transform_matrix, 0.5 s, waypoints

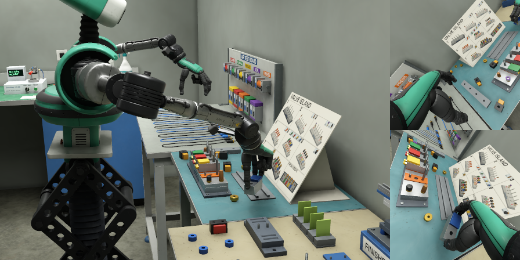R 472 -261 83, 1 1 -100, 60 80 1, 66, tips 15 6 125, 24 87 126, 6 87 125, -9 40 59, -21 40 53. L 397 299 255, 1 0 -100, -94 35 -1, 82, tips 15 2 124, 24 -95 126, 6 -96 125, -10 -40 66, -22 -39 60. Base. Camera 78 -1557 582, 16 95 -25, 98 -17 -2
right matrix: -0.797 0.604 0.010 0.472 0.604 0.797 0.009 -0.261 -0.002 0.013 -1.000 0.083; gripper: 0.066; thumb: 0.015 0.006 0.125; index: 0.024 0.087 0.126; middle: 0.006 0.087 0.125; ring: -0.009 0.040 0.059; little: -0.021 0.040 0.053
left matrix: -0.346 -0.938 0.008 0.397 -0.938 0.346 0.002 0.299 -0.005 -0.007 -1.000 0.255; gripper: 0.082; thumb: 0.015 0.002 0.124; index: 0.024 -0.095 0.126; middle: 0.006 -0.096 0.125; ring: -0.010 -0.040 0.066; little: -0.022 -0.039 0.060
base: 0.000 0.000 0.000

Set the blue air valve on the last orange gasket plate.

right matrix: -0.998 -0.065 -0.001 0.443 -0.065 0.998 0.021 -0.203 -0.001 0.021 -1.000 0.111; gripper: 0.051; thumb: 0.017 0.040 0.119; index: 0.023 0.070 0.124; middle: 0.005 0.071 0.122; ring: -0.010 0.042 0.057; little: -0.021 0.041 0.051
left matrix: -0.348 -0.938 0.009 0.398 -0.938 0.348 0.003 0.299 -0.006 -0.007 -1.000 0.255; thumb: 0.015 0.003 0.124; index: 0.024 -0.096 0.126
